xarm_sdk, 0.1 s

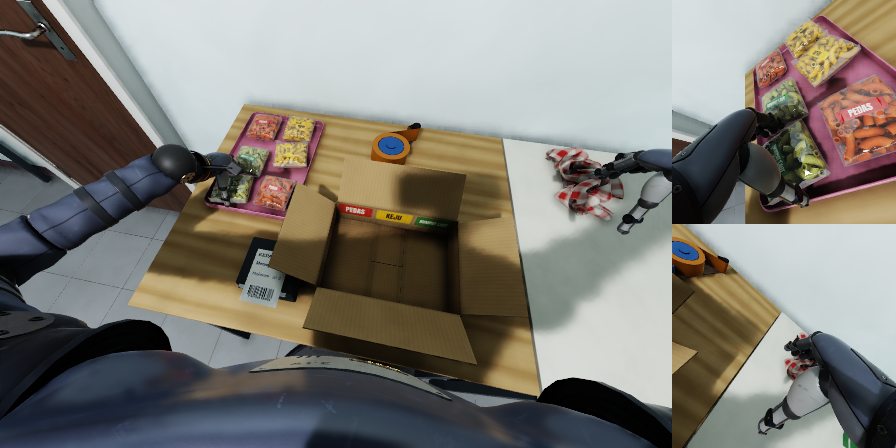R 450 -449 218, 0 0 -100, 100 0 0, 96, tips 15 -12 123, 21 106 124, 4 106 125, -13 107 122, -28 104 102. L 528 339 37, 0 0 -100, -100 -5 0, 96, tips 15 9 124, 21 -102 125, 4 -102 125, -12 -103 122, -28 -100 105. Base. Head 7 60. Camera 116 8 608, 49 6 -87, 12 -99 0
right.set_servo_cartesian([449.7, -448.5, 217.9, -180.0, 0.0, 90.0])
right.set_gripper_position(850)
right.move_thumb(14.9, -12.0, 123.1)
right.move_index(21.1, 105.6, 124.2)
right.move_middle(4.0, 106.3, 125.3)
right.move_ring(-12.5, 106.7, 121.6)
right.move_little(-28.2, 104.3, 102.2)
left.set_servo_cartesian([527.6, 338.5, 36.7, 179.9, 0.0, -87.1])
left.set_gripper_position(850)
left.move_thumb(14.7, 9.1, 123.7)
left.move_index(21.0, -102.1, 125.1)
left.move_middle(4.0, -102.4, 124.9)
left.move_ring(-12.4, -102.6, 121.6)
left.move_little(-27.7, -100.0, 104.6)
base.move(0.0, 0.0, 0.0)
head.move(6.9, 60.1)

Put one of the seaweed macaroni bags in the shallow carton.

right.set_servo_cartesian([449.7, -448.5, 217.8, -180.0, 0.0, 90.0])
left.set_servo_cartesian([527.5, 338.0, 33.7, 179.9, 0.0, -87.2])
left.move_thumb(14.8, 9.1, 123.7)
left.move_index(21.0, -102.3, 125.1)
left.move_middle(4.1, -102.3, 124.6)
left.move_ring(-12.4, -102.8, 121.6)
left.move_little(-28.0, -101.5, 103.8)
base.move(0.1, 0.0, 0.0)
